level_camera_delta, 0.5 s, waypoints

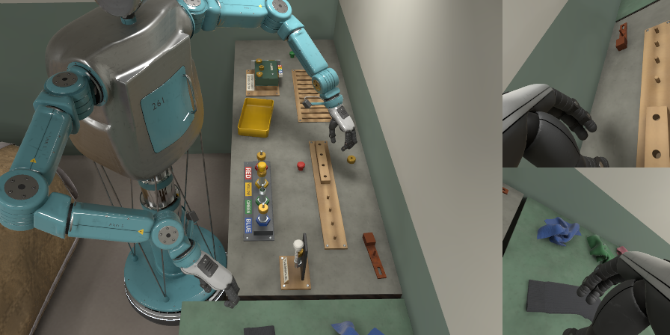R -85 937 525, 0 100 0, 87 0 -50, 42, tips 15 18 124, 24 75 126, 7 76 125. L 293 1026 1143, -1 100 -1, -69 0 72, 33, tips 15 -23 124, 24 -70 126, 7 -71 125. Base. Camera 1139, -1 71 71, 100 1 0

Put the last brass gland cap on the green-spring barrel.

R500500500500500500501t500500500m500500500 L561562527502498498501t500500500i500500500m500500500 B500500500
